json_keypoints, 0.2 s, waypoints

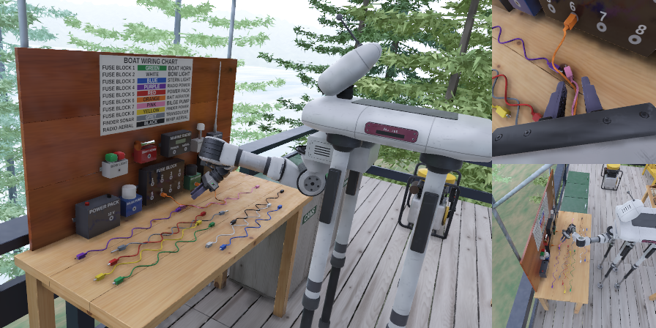R 784 -60 61, 52 48 -71, 68 -74 0, 26. Base. Camera -141 1242 732, 44 -85 -30, -87 -49 11
{"arm": {"points": [721.3, -116.8, 146.2, 768.2, -42.7, 61.1, 799.2, -76.5, 61.1]}, "base": [0.0, 0.0, 0.000]}

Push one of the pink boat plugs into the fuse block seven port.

{"arm": {"points": [724.6, -111.6, 143.3, 773.7, -40.0, 58.1, 800.5, -69.4, 58.1]}, "base": [-0.5, -0.4, 0.000]}
